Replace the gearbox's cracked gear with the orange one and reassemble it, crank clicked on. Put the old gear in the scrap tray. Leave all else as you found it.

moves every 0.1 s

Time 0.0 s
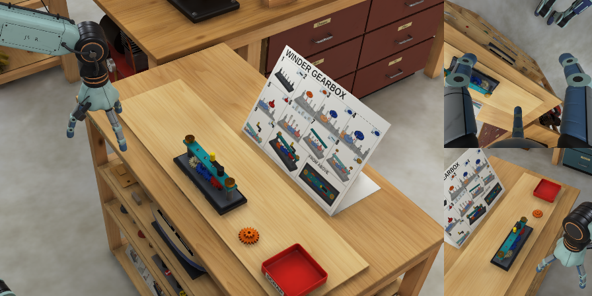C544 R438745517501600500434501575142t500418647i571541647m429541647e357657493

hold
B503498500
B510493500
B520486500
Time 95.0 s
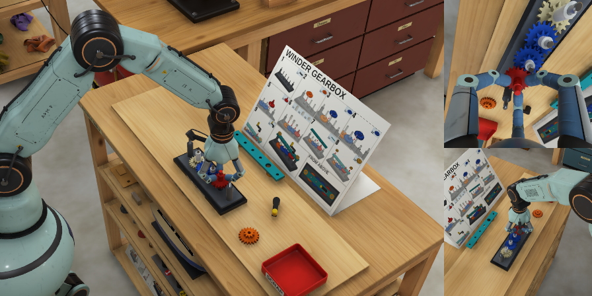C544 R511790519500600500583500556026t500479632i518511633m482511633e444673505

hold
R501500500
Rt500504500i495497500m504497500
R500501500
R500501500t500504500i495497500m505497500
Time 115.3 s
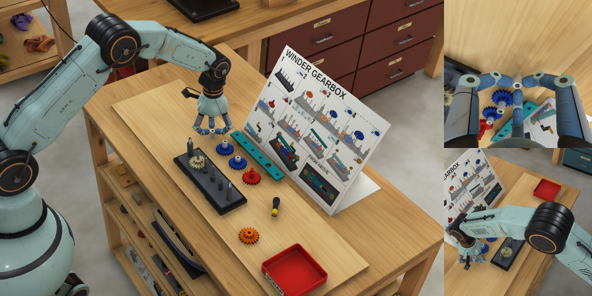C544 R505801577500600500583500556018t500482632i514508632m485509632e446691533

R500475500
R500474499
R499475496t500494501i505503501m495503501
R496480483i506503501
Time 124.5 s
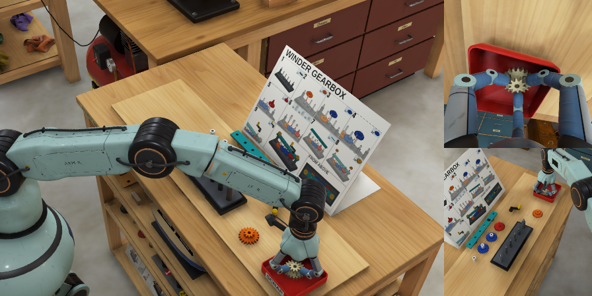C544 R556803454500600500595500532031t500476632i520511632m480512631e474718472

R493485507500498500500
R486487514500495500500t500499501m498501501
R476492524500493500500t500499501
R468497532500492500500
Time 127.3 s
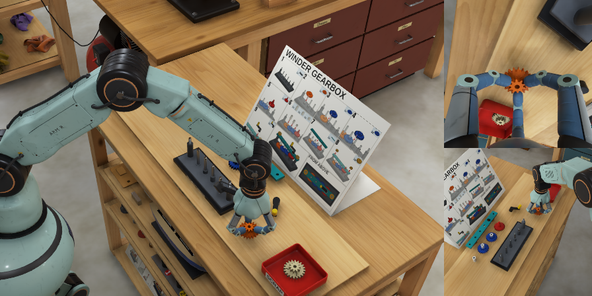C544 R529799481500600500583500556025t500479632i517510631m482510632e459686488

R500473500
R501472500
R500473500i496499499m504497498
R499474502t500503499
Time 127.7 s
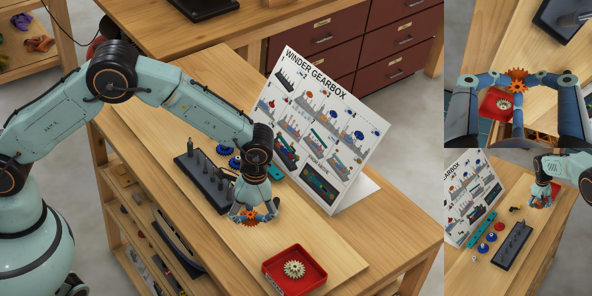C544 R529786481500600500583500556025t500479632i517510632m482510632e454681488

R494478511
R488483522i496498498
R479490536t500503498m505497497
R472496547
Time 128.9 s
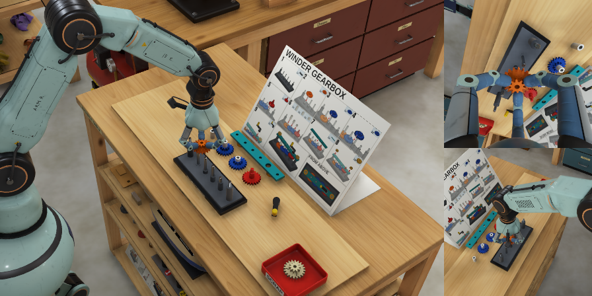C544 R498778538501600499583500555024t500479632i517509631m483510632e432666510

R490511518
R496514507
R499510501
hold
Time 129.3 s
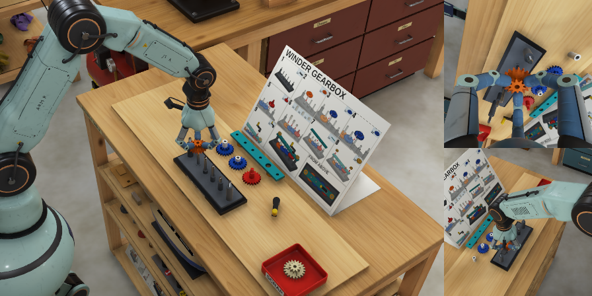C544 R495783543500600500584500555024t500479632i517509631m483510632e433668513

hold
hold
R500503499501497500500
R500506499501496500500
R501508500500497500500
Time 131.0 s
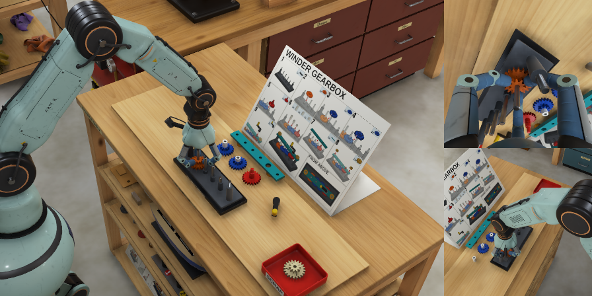C544 R496799543500600500581500559024t500480632i517510632m483510632e440675516

Rt500503499i496498498m504497498
R500499500t500501499i499499499m501499499
Rt500499500i501501500m499501500
R500497500t500497500i503502500m497502500
R500491500t500496500i503502500
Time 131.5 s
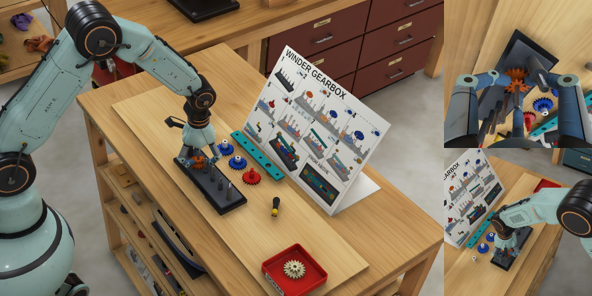C544 R496799543500600500581500559028t500478632i519510632m481511632e440674516

R500485500
R499480500i502501500m499501500
R500476500i501501500
R500474500m499500500
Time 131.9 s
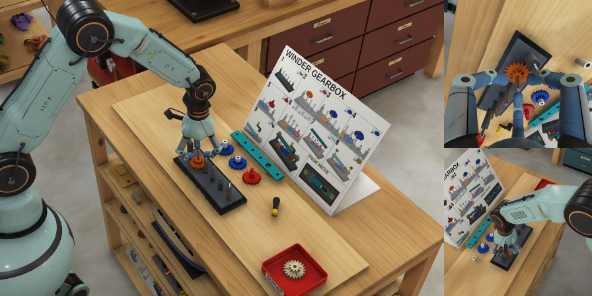C544 R495790543500600500581500559033t500475632i521512632m479512632e436670514

R500476501t500505500i497498500m503498500
R503481509t500503500i497499499m503498499
R506488521500501500500t500503500i497499500m503498500
R510500535i498499499m502499499
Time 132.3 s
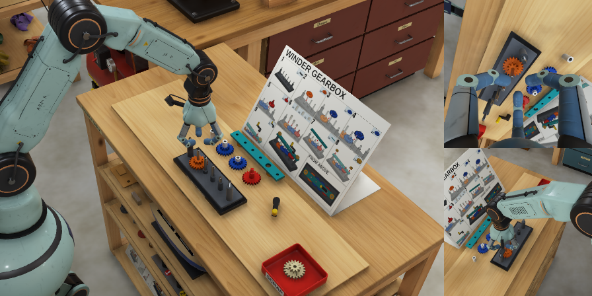C544 R497781547500600500582500558027t500478632i519511632m482511632e433669514

R513509546500501500500i499499501m501500501
R515512552500502500500t500501499i498499499m502499499
R514513552500502500500t500499500i501500500m499500500
R511514542t500500501i500500501m499500501
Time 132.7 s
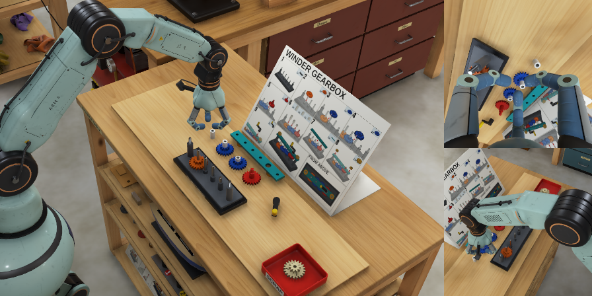C544 R503786568500600499583501556024t500479632i517510632m483510632e441680526

R509516531m499500501
R505518517501501499500
R502520506
R500518501
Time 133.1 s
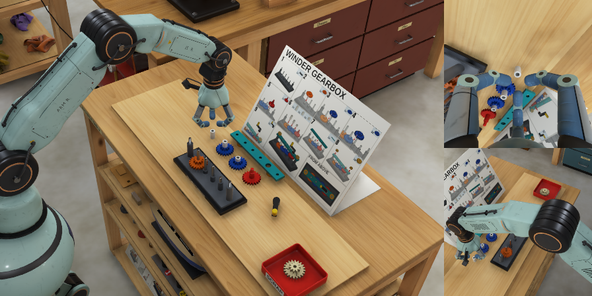C544 R506793577500600500583500555025t500479633i518510633m482510633e445689532

R500516500
R500509500
hold
hold
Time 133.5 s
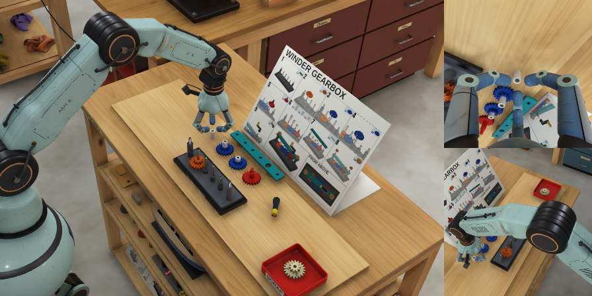C544 R506798577500600500583500555025t500479633i518510633m482510633e446690532

R499505500
R499511500
R499513500
R500512500t500505500i495497500m504498500
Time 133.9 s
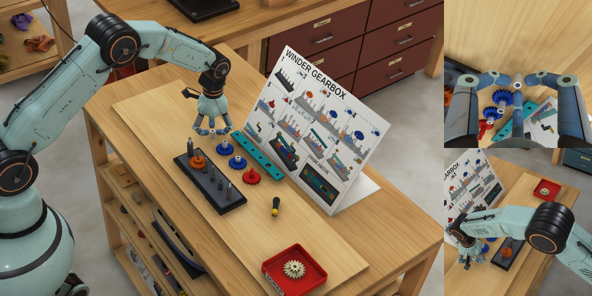C544 R505802577500600500583500555025t500479633i518510633m482510633e446692533

R500508500
Rt500505500m505498500
Rt500501499i497499498m502499499
R500500500t500503498i495497497m505497497
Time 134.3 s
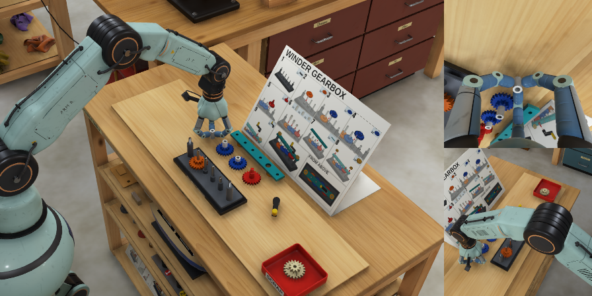C544 R505804577500600500583500555015t500485633i513507633m487508633e447693534

Rt500500499i498499499m501499499
R500499500t500502499i496498498m503498498
R500492500t500504498i495497497m505497497
R500484500
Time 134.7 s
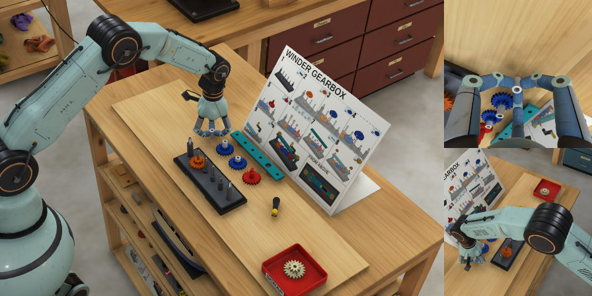C544 R505803577500600500583500555011t500486632i510506631m488507631e447692533

R500478500i495497497m505497497
R500475500
R500474499
R499474497i496498498m504498498
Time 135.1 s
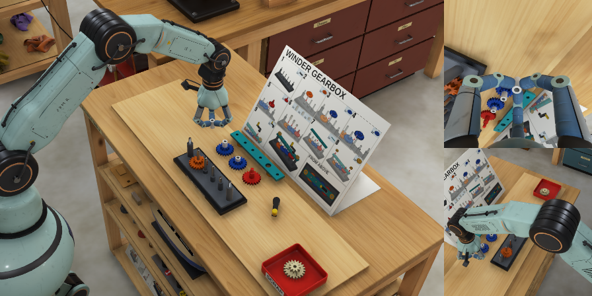C544 R505793577501600500583499555010t500486632i510506631m488507631e444687531

R496478485t500502499
R492483470i497499498
R488486455
R485488446i497499498m503498498
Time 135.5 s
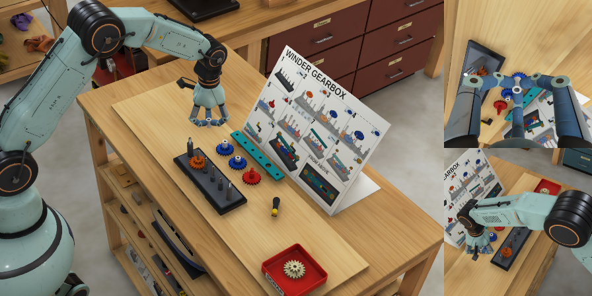C544 R503785568501600500583499555010t500486632i510506632m488507631e439677523

R485490446
R487493452i498499499m503499499
R491500466499500501500
R494505480
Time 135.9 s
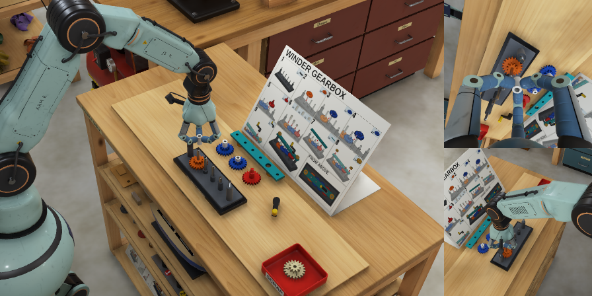C544 R496781546501600501583499555011t500486632i510506632m488507632e432668513

R498505491
Rt500501499m502498498
Rt500501500
hold
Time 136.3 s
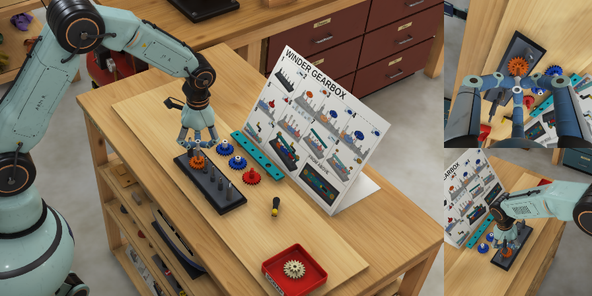C544 R495782542500600500583500555011t500486632i511506632m488507632e432668512

R500501500
R500504501t500502499
R500509501
R500513501m502499499
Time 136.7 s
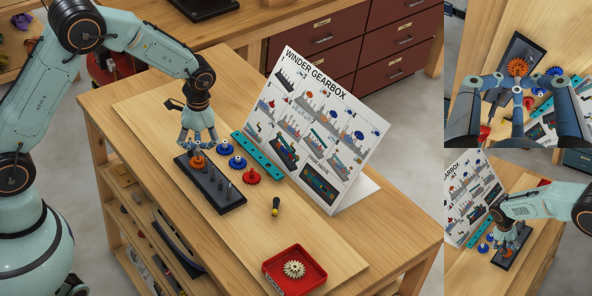C544 R495784543500600500583500555011t500486632i511506632m488507632e433668513

R500515500t500501499
R500516500i498499499
R500514500
R500512500
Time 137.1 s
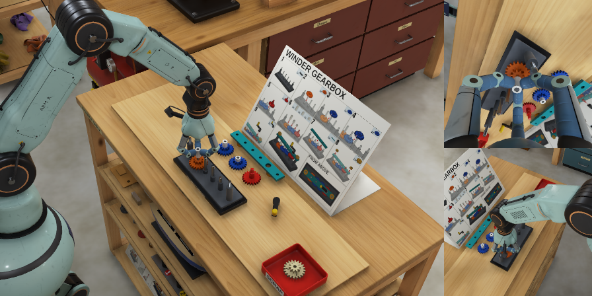C544 R495791543500600500583500555011t500485632i511506632m488507632e436671515

R499510500t500502499m503499499
Ri497499498
R500501500m503498498
hold
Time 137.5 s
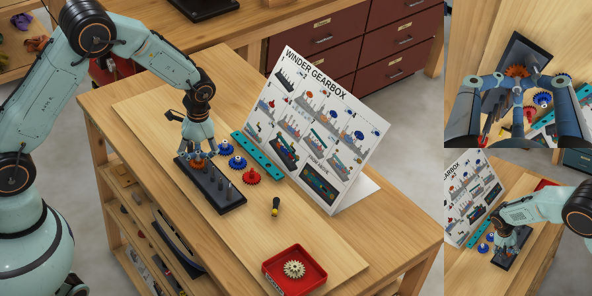C544 R495794543500600500583500555011t500486632i510506632m488507632e437672515

hold
Rt500501499i499499499m501499499
R500499500t500501500i500500501m500500501
R500498500t500498500i502501500m498501500
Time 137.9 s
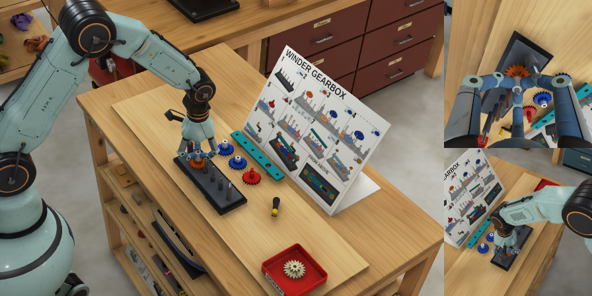C544 R495793543500600500583500555012t500485632i511506632m487507633e437672515

R500497500t500495500i504502500m496502500
R500491500t500494500i506504500m495503500
R500485500
R500479500
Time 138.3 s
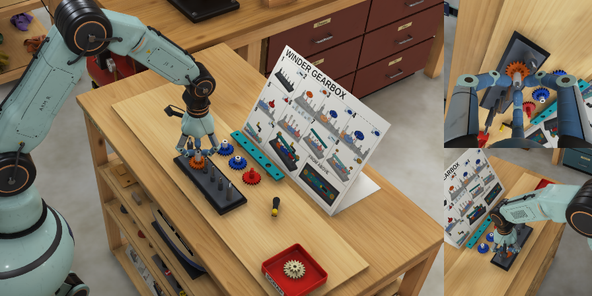C544 R495789543500600500583500555024t500480632i516510632m483510633e435670514

R503478502t500495500i505503500m496503500
R512487512t500495500i506503500m495503500
R522500524
R531511534500501500500
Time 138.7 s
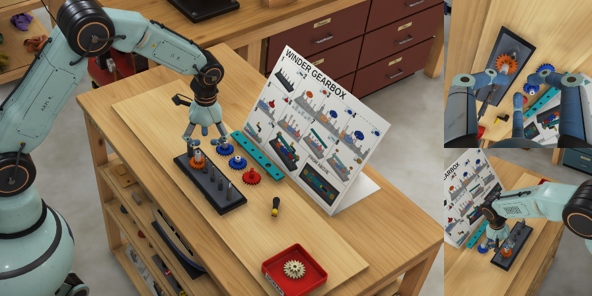C544 R500784548500600500583500555034t500475632i522513632m478513633e437672516

R535517538
R530519533
R522519525
R512518514
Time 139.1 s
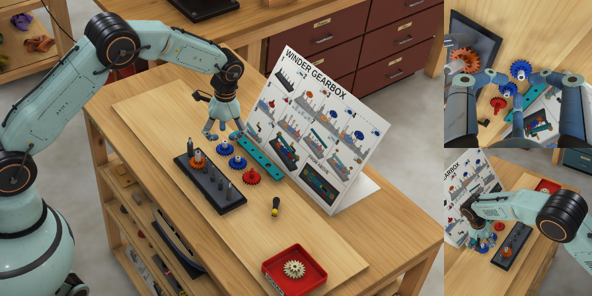C544 R513792562499600499584501554036t500474632i523513632m478513633e448686524

R505515506
R502509502
hold
R500500499500501500500
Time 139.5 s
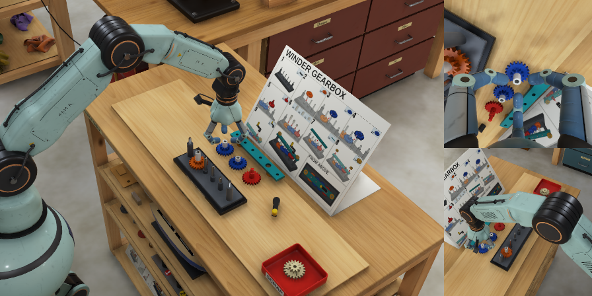C544 R515796563500600500584500554036t500474632i523513632m477513633e449689526

hold
hold
R500504500
R500509500
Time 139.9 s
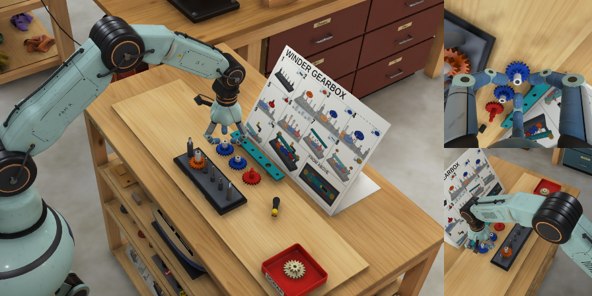C544 R515797563500600500584500554036t500474632i523513632m477513633e450690526

R500514500
R500516500
R500515500
R500511500t500506501i496498500m504497500
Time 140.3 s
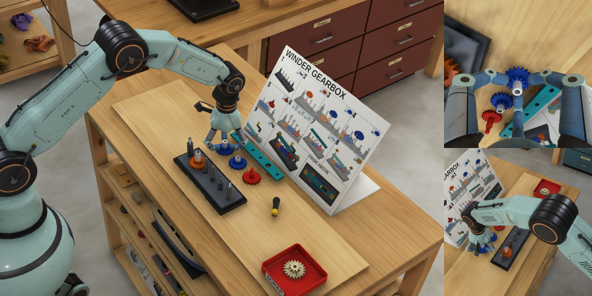C544 R515804563500600500584500554036t500475632i523513632m478513633e451693527

R500506500
R500503500t500505500i496497500m504498500
R500502500t500503500i496497500m505498500
Rt500498500i496497500m501500500
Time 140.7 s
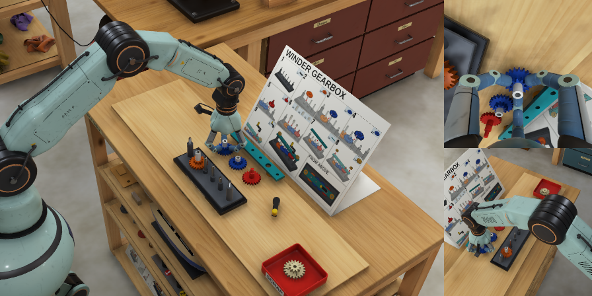C544 R515805563500600500584500554025t500480633i518510633m482511633e452694527

R500502500t500499499i498499499m502499499
R500501500t500502498i496498497m505497497
R500494500t500504497i495498496m506496496
R500485500t500503498i496499498m505497497
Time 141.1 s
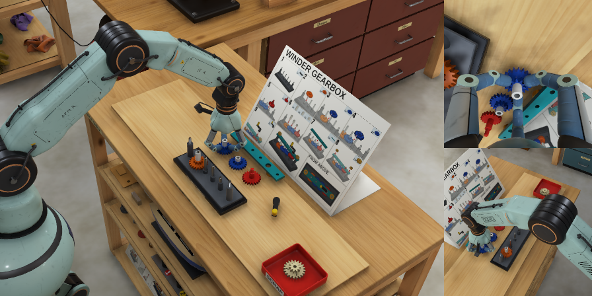C544 R515803563500600500584500554024t500480632i517509632m482510632e452693527

R500478500t500502499i498499499m504498498
R499474499
R495475491500499500500m503498498
R491476480
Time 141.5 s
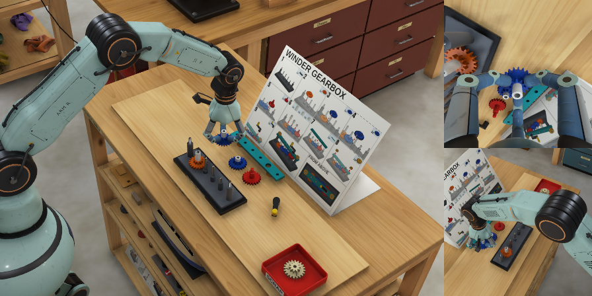C544 R514794562500600500584500554025t500479632i518509632m482510632e448687524

R484477466
R479478456
R477480453i496499498m504497498
R479484457500499501500t500503499m505497497
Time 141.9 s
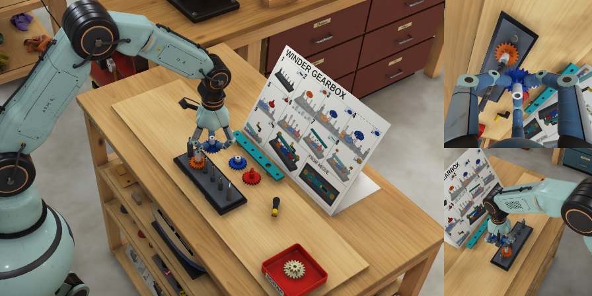C544 R505784544501600500584499554025t500479632i518509632m482510632e439673514

R485493469t500503498i495498497
R491501481m505496497
R497503491
R500501498499500500500i496498498
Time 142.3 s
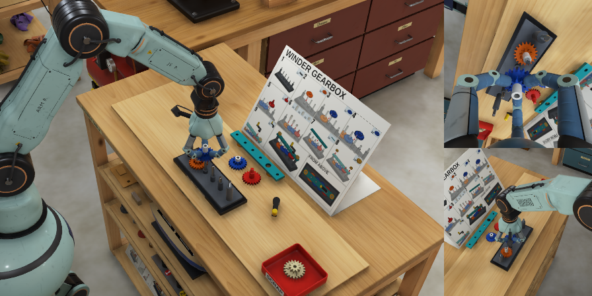C544 R501783535500600501583500555024t500479632i517509631m482509632e435668510

hold
hold
R500504500500498500500
R500507499500496500500
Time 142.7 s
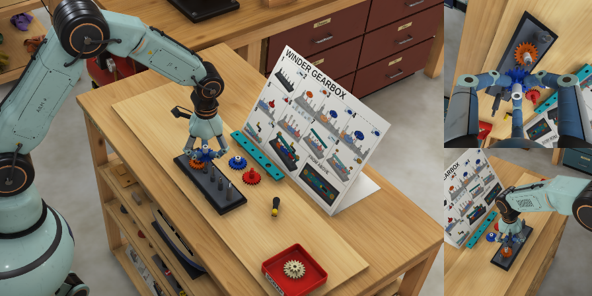C544 R501784535500600500582500557024t500479632i517509631m482509632e435669510

R500509499
R500510500
R500511500
R500511500
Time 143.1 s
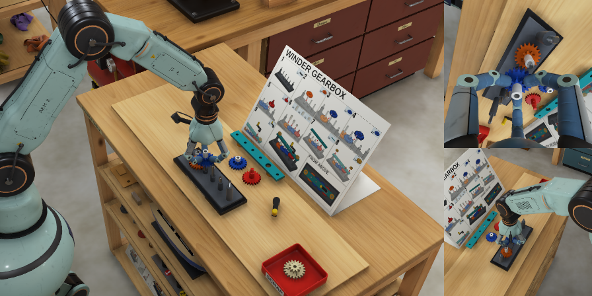C544 R501789534500600500581500558024t500480632i517509631m482509632e437670511

R499512500
R499513500
R500512500
R500511500
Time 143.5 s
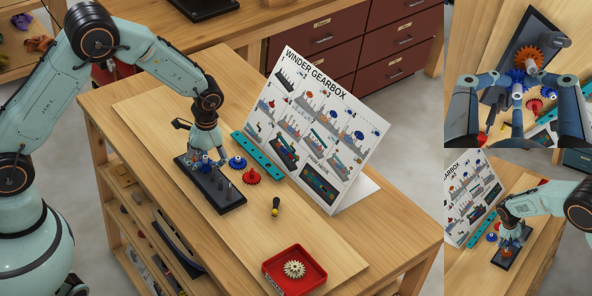C544 R501793534500600500581500558024t500480632i517509631m482509632e440673512

R500510500
R500509500
R500505500
hold
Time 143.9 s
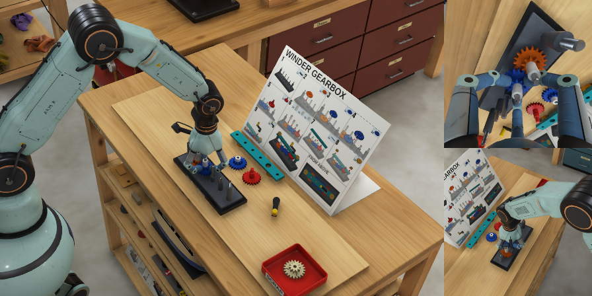C544 R501797535500600500581500558024t500480632i517509631m482509632e442674513

hold
Rt500502499i498499499m503498498
R500499500t500499500i499500500m501500500
R500498500t500498500i502501500m498501500
R500497500t500496500i503502500m497502500
R500491500
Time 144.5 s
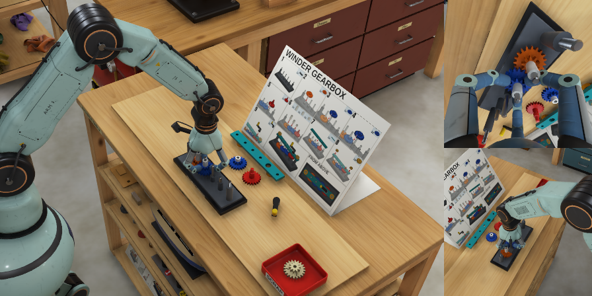C544 R501797535500600500581500558027t500478632i518510632m480510632e441674512

R500485500
R500479500m499501500
R500476500t500499501i502502501m499502500
R501476501t500499501
